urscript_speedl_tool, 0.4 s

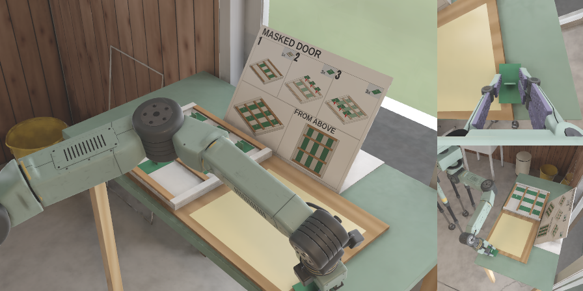R 193 817 703, 18 88 43, 50 30 -81, 33. Camera 854, 0 58 82, 100 1 0

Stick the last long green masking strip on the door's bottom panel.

speedl(in_tool([-0.001, 0.000, 0.002, 0.00, 0.00, 0.00]), a=5)
rq_move(254)
